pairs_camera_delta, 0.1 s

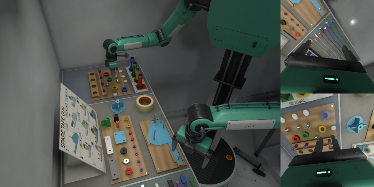R -174 -118 1333, 0 75 66, 26 64 -73, 30. L 181 232 764, -1 75 66, 82 37 -42, 110. Base. Camera 929, 1 -75 -66

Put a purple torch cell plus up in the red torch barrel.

R: position x=-42 y=+23 z=+4 rotation rx=+0.1 ry=-0.3 rz=+0.3 | L: position x=+0 y=+0 z=+0 rotation rx=+0.0 ry=+0.0 rz=-0.1 | base forward=+0 left=+0 turn_left=+0.0
